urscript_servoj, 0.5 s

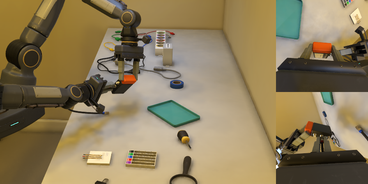R joints -12 87 51 82 56 12 154, 366 375 136, -13 98 -16, -37 -20 -91, 10. L joints 85 21 60 95 -17 62 -29, 403 437 164, 22 -28 -94, -11 -96 26, 59. Torso joints 481. Camera 1526 -701 809, -63 67 -40, 73 69 0
servoj([-0.2099, 1.5245, 0.8850, 1.4252, 0.9841, 0.2080, 2.6952]) # right
rq_move(232) # right
servoj([1.4757, 0.3654, 1.0487, 1.6559, -0.3011, 1.0848, -0.5016]) # left
rq_move(117) # left
set_torso([0.481])

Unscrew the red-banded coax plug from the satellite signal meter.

servoj([-0.2964, 1.4191, 0.7762, 1.4079, 0.8438, 0.2324, 2.5690]) # right
rq_move(255) # right
servoj([1.4763, 0.3645, 1.0487, 1.6559, -0.3003, 1.0855, -0.5005]) # left
rq_move(140) # left
